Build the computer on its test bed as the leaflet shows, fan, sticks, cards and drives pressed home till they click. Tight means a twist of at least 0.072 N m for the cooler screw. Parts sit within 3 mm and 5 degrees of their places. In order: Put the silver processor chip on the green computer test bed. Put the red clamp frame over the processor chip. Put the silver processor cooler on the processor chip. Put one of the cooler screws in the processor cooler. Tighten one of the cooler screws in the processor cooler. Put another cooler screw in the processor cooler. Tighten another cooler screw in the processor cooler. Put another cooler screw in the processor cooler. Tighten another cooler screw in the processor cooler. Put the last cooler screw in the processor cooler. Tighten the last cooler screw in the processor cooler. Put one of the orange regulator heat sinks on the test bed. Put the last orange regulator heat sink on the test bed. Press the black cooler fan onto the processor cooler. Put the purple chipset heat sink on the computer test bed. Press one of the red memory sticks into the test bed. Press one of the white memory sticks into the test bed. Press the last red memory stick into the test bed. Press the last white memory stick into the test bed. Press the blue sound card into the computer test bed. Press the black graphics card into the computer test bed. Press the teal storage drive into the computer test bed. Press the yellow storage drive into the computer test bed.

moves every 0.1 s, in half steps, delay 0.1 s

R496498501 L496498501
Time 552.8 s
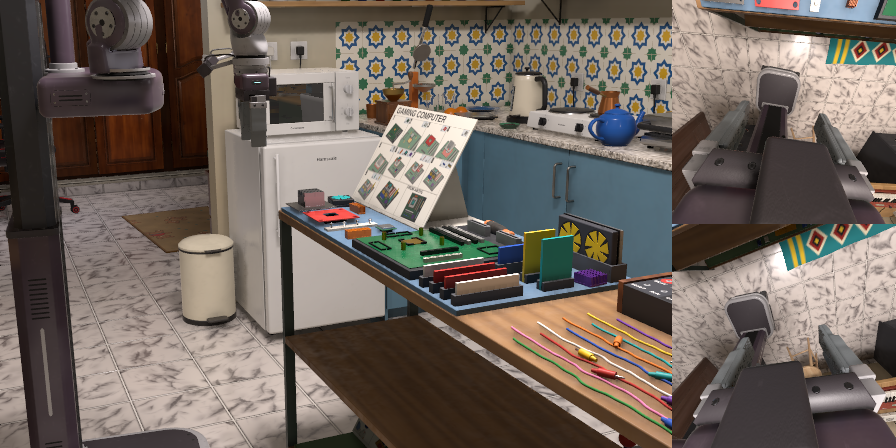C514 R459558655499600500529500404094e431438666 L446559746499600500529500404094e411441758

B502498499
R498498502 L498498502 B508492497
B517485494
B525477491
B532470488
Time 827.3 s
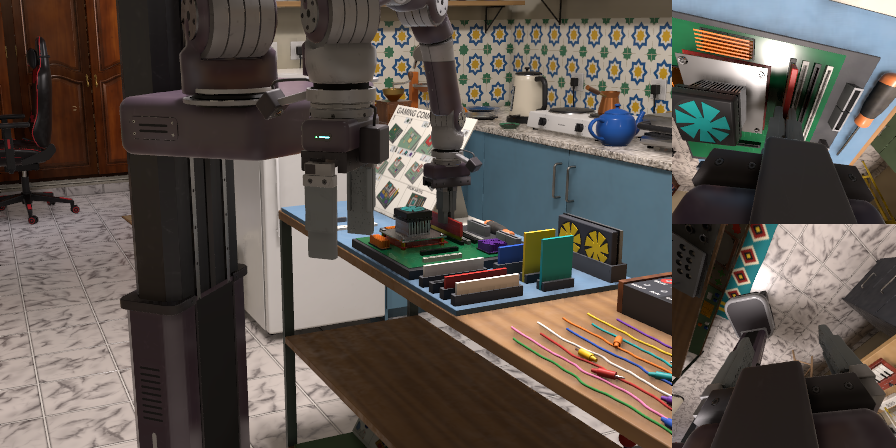C514 R503558462500600501463500407094e484443495 L560613705500600500592500539006e542493678

hold
hold
L500510500
L500518500
L500524500
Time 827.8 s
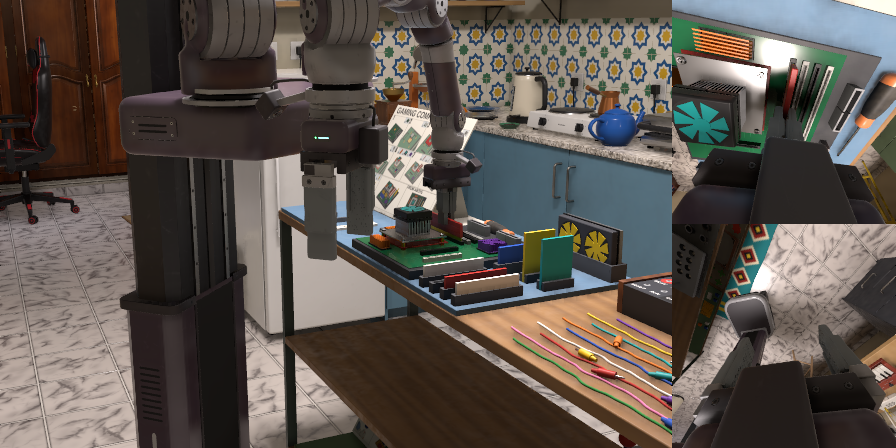C514 R503558462500600501463501407094e484443495 L560613705500600500592500539006e542493678

L500528500
L500526500
hold
L500516500
L500512500
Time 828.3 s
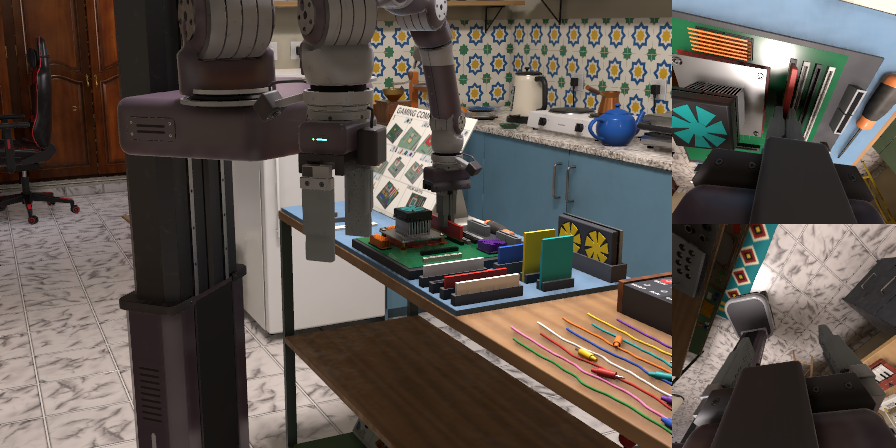C514 R502558461500600501463501407094e484443495 L560614705500600501592500539006e542495678

L500506500
L500502500
hold
hold
hold
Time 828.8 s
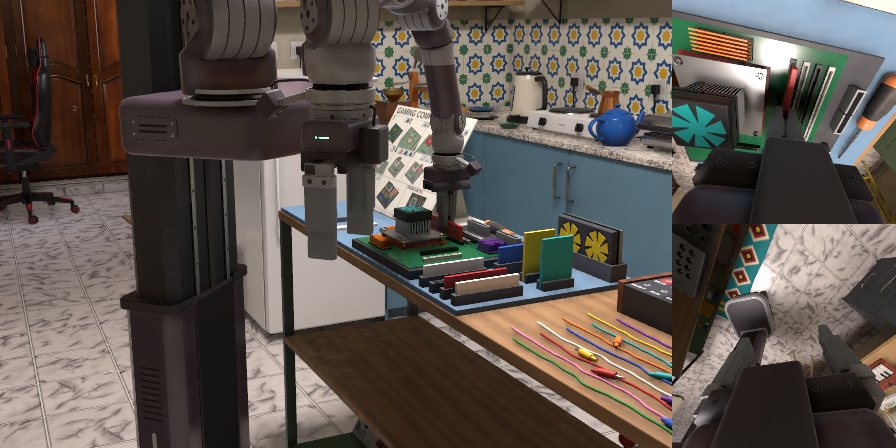C514 R503558462500600501463501407094e484443495 L560614705500600500592500539006e542494678

L500498500
L500496500
L500494500
hold
hold
L498494500500500500511
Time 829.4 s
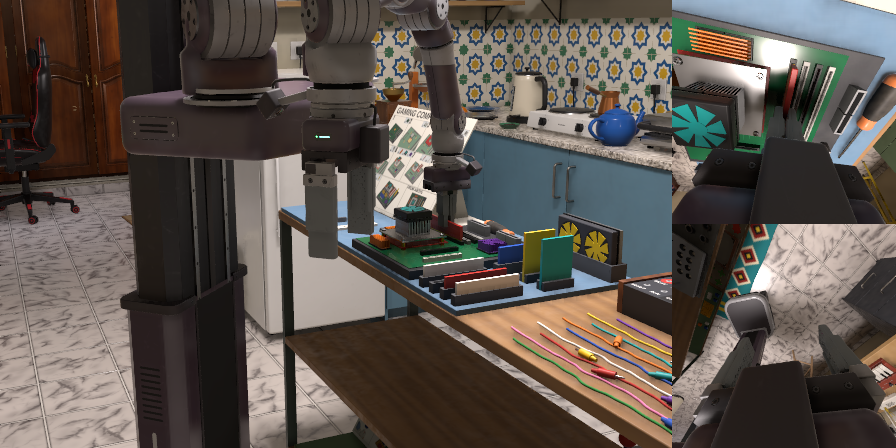C514 R503558462500600501463500407094e484443495 L560614705500600500592500539006e542494678

hold
hold
L499500496
hold
hold
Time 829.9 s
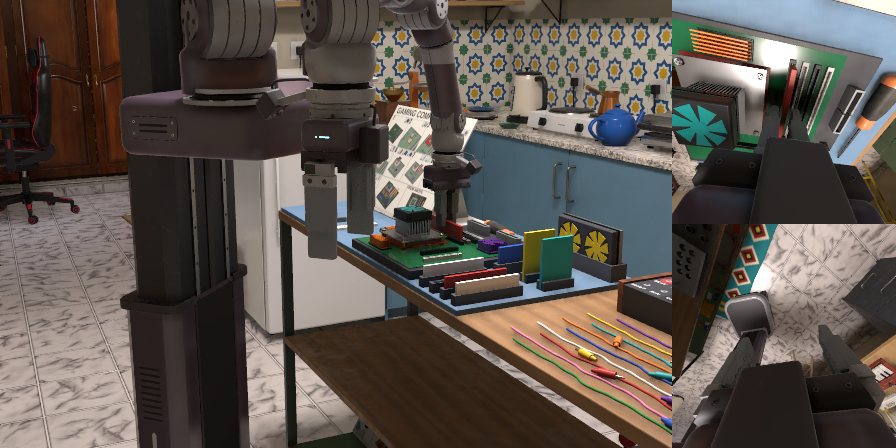C514 R503558462500600501463500407094e484443495 L560614705500600500592500539017e542494678

hold
L498478498
L497458496500502500500
L496448480500512500500
L496448460500526500504
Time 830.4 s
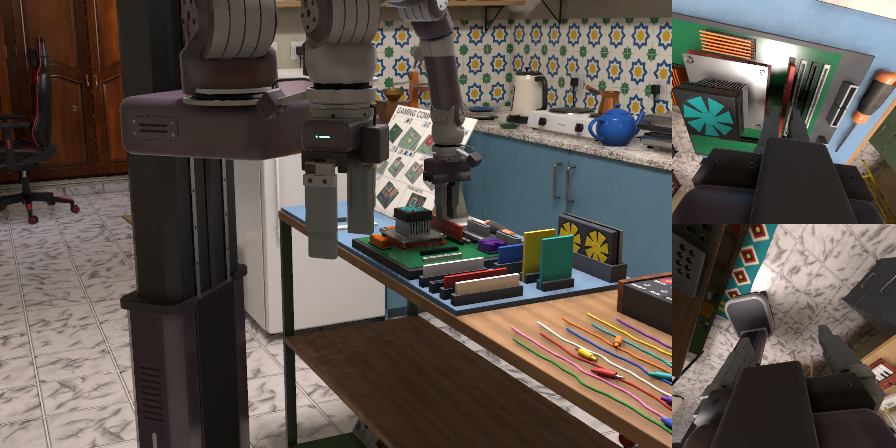C514 R503558462500600501463500407094e484443495 L560608704500600500593500538017e542490678

L497462433500546500500
L494480409500562500500
L494496399500568500500
L496504399498570500500
L496508401498570500500
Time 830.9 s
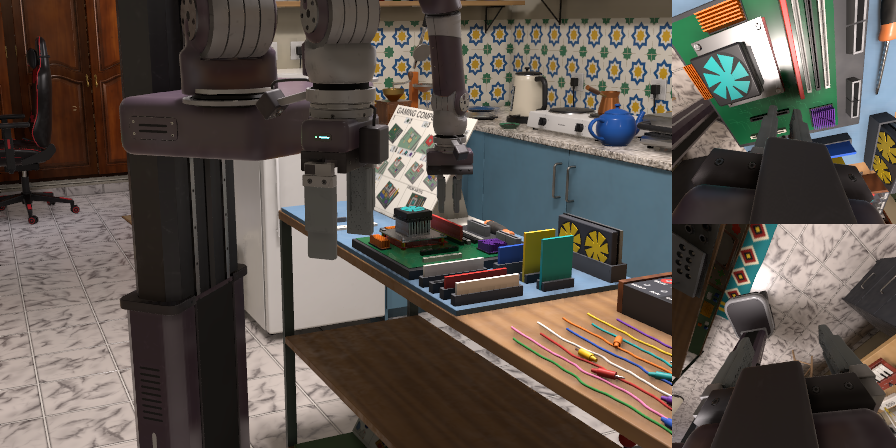C514 R503558462500600501463500407094e484443495 L559602684500600501599500489021e545477669

L494510401498570500500
L492510402500568500500
L494508399500568500500
L496508401500568500500
L495508403498566500500
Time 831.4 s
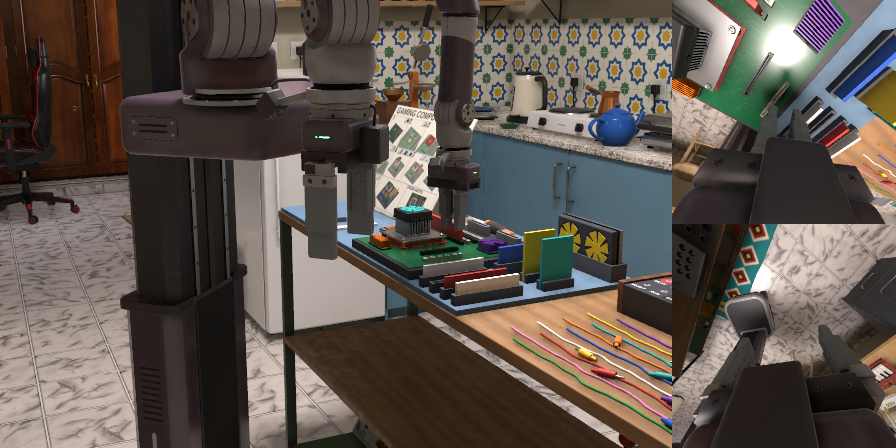C514 R503558462500600501463500407094e484443495 L557604657500600501572500431021e553476657

L493508416498558500500
L495506434498546500500
L497502464498524500500
hold
L498500500500500498500
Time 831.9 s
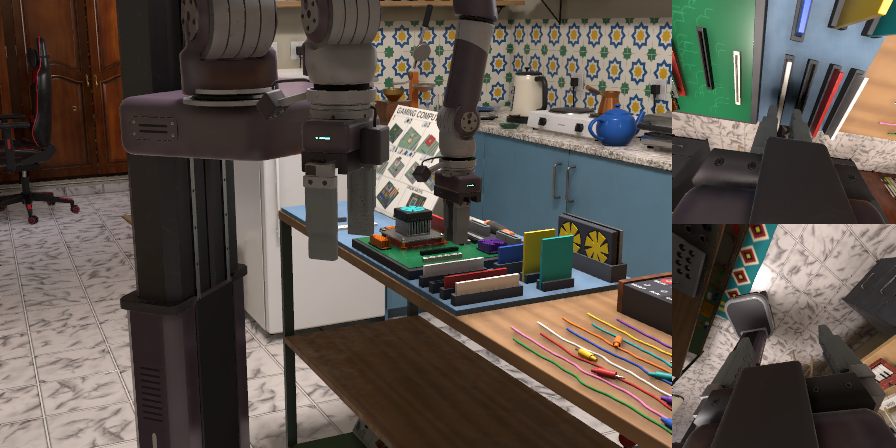C514 R503558462500600501463501407094e484443495 L556606640500600500539500408021e560478643

hold
hold
L498518502
L496536503
Re500502500 L496544503e519546514
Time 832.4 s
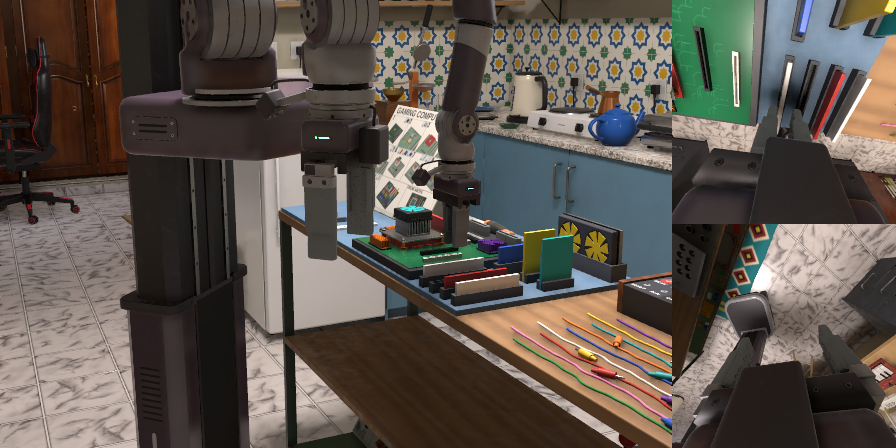C514 R503558462500600501463501407094e484443495 L556609641500600500540500408021e560480644

L496540503e519544513
Re502500500 L496538503
L498532500
L498518498
L498504498
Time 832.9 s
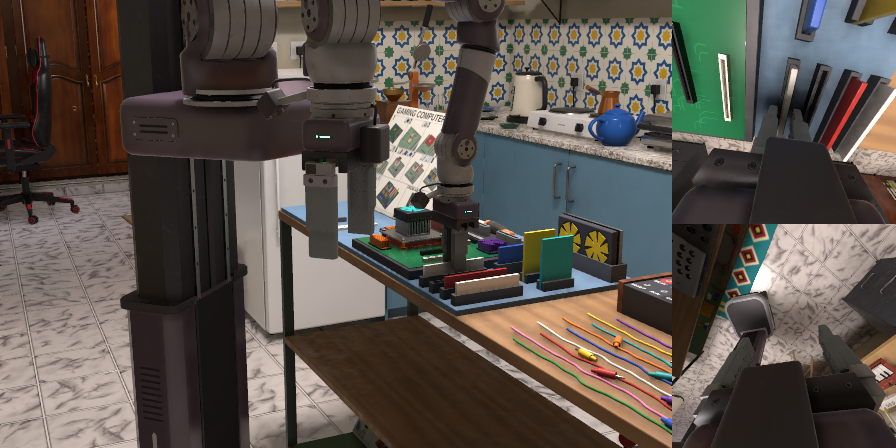C514 R503558462500600501463500407094e484443495 L555619641500600500540500408021e563491646

hold
L498498500500500500479
hold
L500498500
hold
